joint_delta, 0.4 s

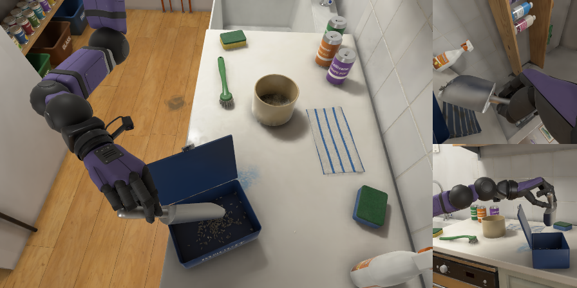R joints 4 23 89 -57 -21 3, 615 206 262, 60 42 -68, 30 67 68, 10, tips 14 34 122, 23 58 122, 6 58 123, -8 29 64, -17 31 57. Torso joints 522. Base. Camera 748 345 710, -53 -8 -85, -10 99 -3

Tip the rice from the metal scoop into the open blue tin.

R390553553454318544490t505521491i498491497m500491496r500500499l501500501 B500500500
